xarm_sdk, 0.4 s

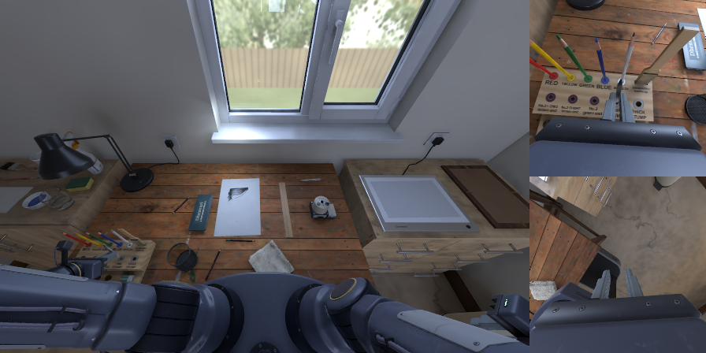R 35 -470 284, 0 0 -100, -76 -64 0, 27. L 241 562 103, 62 0 -79, 0 -100 1, 7. Base. Head 0 50. Camera 47 1 780, 64 0 -77, 0 -100 0
right.set_servo_cartesian([34.9, -470.3, 284.5, -179.8, -0.2, -49.9])
right.set_gripper_position(208)
left.set_servo_cartesian([241.1, 562.4, 103.4, 179.6, -38.0, 0.1])
left.set_gripper_position(51)
base.move(0.0, 0.0, 0.0)
head.move(0.0, 49.9)

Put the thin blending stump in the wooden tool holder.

left.set_servo_cartesian([233.8, 562.4, 86.4, 180.2, -44.5, 0.3])
left.set_gripper_position(0)
